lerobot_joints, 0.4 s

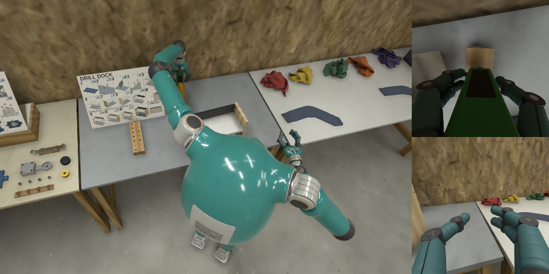R joints 12 51 -42 122 115 21 14, 445 -122 139, 83 55 4, 55 -83 0, 36, tips 0 -27 145, 12 26 146, -12 26 146. L joints 85 79 -97 56 -66 75 -66, 486 570 139, 0 -2 -100, 56 -83 2, 53, tips 0 35 145, 12 -35 147, -12 -35 147. Torso joints 489. Base. Camera -532 -75 1235, 54 23 -81, 47 -88 7
{"right_j1.pos": 11.9, "right_j2.pos": 51.1, "right_j3.pos": -41.9, "right_j4.pos": 121.9, "right_j5.pos": 115.3, "right_j6.pos": 21.0, "right_j7.pos": 14.2, "right_grip.pos": 29, "right_thumb_x.pos": 0.0, "right_thumb_y.pos": -27.5, "right_thumb_z.pos": 145.4, "right_index_x.pos": 11.5, "right_index_y.pos": 26.0, "right_index_z.pos": 146.4, "right_middle_x.pos": -11.5, "right_middle_y.pos": 26.0, "right_middle_z.pos": 146.4, "left_j1.pos": 84.7, "left_j2.pos": 79.1, "left_j3.pos": -97.2, "left_j4.pos": 56.3, "left_j5.pos": -65.8, "left_j6.pos": 75.1, "left_j7.pos": -65.6, "left_grip.pos": 42, "left_thumb_x.pos": 0.0, "left_thumb_y.pos": 35.2, "left_thumb_z.pos": 145.1, "left_index_x.pos": 11.5, "left_index_y.pos": -35.0, "left_index_z.pos": 146.8, "left_middle_x.pos": -11.5, "left_middle_y.pos": -34.9, "left_middle_z.pos": 146.6, "t1.pos": 489.0, "forward.pos": 0.0, "left.pos": 0.0, "turn_left.pos": 0.0}

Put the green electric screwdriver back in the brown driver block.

{"right_j1.pos": 11.9, "right_j2.pos": 51.1, "right_j3.pos": -41.9, "right_j4.pos": 122.0, "right_j5.pos": 115.3, "right_j6.pos": 21.0, "right_j7.pos": 14.1, "right_grip.pos": 29, "right_thumb_x.pos": 0.0, "right_thumb_y.pos": -27.6, "right_thumb_z.pos": 145.4, "right_index_x.pos": 11.5, "right_index_y.pos": 26.3, "right_index_z.pos": 146.3, "right_middle_x.pos": -11.5, "right_middle_y.pos": 26.1, "right_middle_z.pos": 146.3, "left_j1.pos": 84.7, "left_j2.pos": 79.4, "left_j3.pos": -97.2, "left_j4.pos": 56.7, "left_j5.pos": -65.9, "left_j6.pos": 75.0, "left_j7.pos": -65.5, "left_grip.pos": 46, "left_thumb_x.pos": 0.0, "left_thumb_y.pos": 37.7, "left_thumb_z.pos": 145.1, "left_index_x.pos": 11.5, "left_index_y.pos": -37.6, "left_index_z.pos": 146.7, "left_middle_x.pos": -11.5, "left_middle_y.pos": -37.4, "left_middle_z.pos": 146.6, "t1.pos": 488.9, "forward.pos": 0.0, "left.pos": 0.0, "turn_left.pos": 0.0}
